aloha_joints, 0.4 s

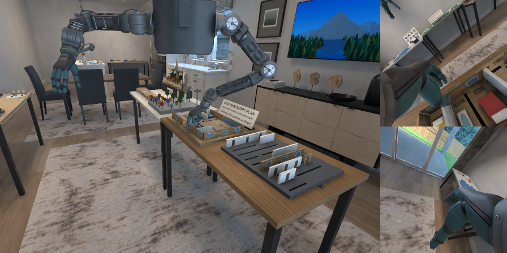R joints 78 110 -96 128 -115 40 -151, 391 -472 1207, 0 0 -100, 100 -1 0, 96, tips 15 -12 123, 21 106 124, 4 106 125, -13 107 122. L joints 4 52 -98 119 -35 -37 51, 49 68 908, 2 -3 -100, -41 91 -3, 35, tips 15 -22 124, 24 -71 125, 6 -72 125, -10 -40 66. Torso joints 617. Base. Camera 1227 17 1366, -93 2 -37, 1 100 2
[0.061, 0.903, -1.706, 2.072, -0.612, -0.643, 0.893, 0.36, 0.015, -0.022, 0.124, 0.024, -0.071, 0.125, 0.006, -0.072, 0.125, -0.010, -0.040, 0.066, 1.365, 1.924, -1.684, 2.230, -2.014, 0.690, -2.633, 1.00, 0.015, -0.012, 0.123, 0.021, 0.106, 0.124, 0.004, 0.106, 0.125, -0.013, 0.107, 0.122, 0.617, 0.000, 0.000, 0.000]

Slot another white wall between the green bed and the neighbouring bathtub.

[0.149, 1.060, -1.634, 2.213, -0.460, -0.621, 0.886, 0.37, 0.015, -0.022, 0.125, 0.024, -0.072, 0.125, 0.006, -0.072, 0.125, -0.010, -0.041, 0.066, 1.365, 1.924, -1.683, 2.231, -2.014, 0.690, -2.634, 1.00, 0.015, -0.012, 0.123, 0.021, 0.106, 0.124, 0.004, 0.106, 0.125, -0.013, 0.107, 0.122, 0.617, 0.000, 0.000, 0.000]
